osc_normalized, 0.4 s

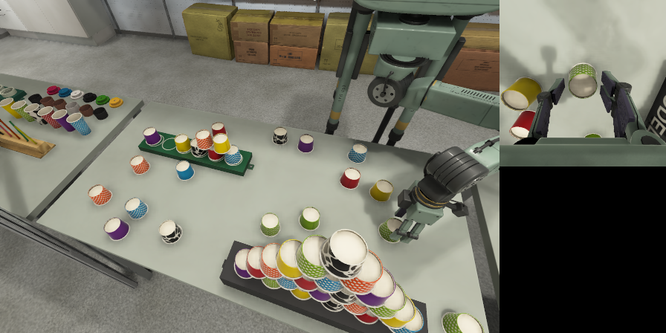R 652 77 880, 0 0 -100, 100 -1 0, 62. Base. Camera 1037 -183 1517, -57 -25 -78, -33 94 -7

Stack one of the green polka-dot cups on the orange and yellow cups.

[0.009, 0.004, -0.113, 0.000, 0.000, 0.000, -0.04, 0.000, 0.000, 0.000]
